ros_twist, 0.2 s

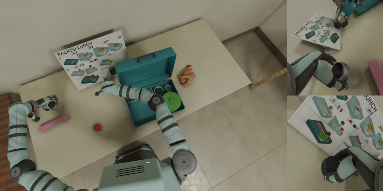R 690 -7 841, 0 0 -100, 100 -8 0, 53, tips 13 9 105, 17 75 107, 3 74 106. L 661 356 878, 0 0 -100, -64 76 0, 66, tips 12 0 104, 18 -79 105, 4 -78 105. Base. Camera 240 -51 1823, 28 -16 -95, -36 -93 5

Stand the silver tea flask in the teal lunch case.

right_twist: {linear: {x: 0.000, y: 0.000, z: 0.000}, angular: {x: 0.00, y: 0.00, z: 0.00}}
right_gripper: {position: 0.038}
right_thumb: {thumb_x: 0.000, thumb_y: 0.000, thumb_z: 0.000}
right_index: {index_x: 0.000, index_y: 0.000, index_z: 0.000}
right_middle: {middle_x: 0.000, middle_y: 0.000, middle_z: 0.000}
left_twist: {linear: {x: 0.000, y: 0.000, z: 0.000}, angular: {x: 0.00, y: 0.00, z: 0.00}}
left_gripper: {position: 0.056}
left_thumb: {thumb_x: 0.000, thumb_y: -0.028, thumb_z: 0.000}
left_index: {index_x: 0.000, index_y: 0.022, index_z: 0.000}
left_middle: {middle_x: -0.001, middle_y: 0.023, middle_z: 0.001}
cmd_vel: {linear: {x: 0.000, y: 0.000}, angular: {z: 0.00}}
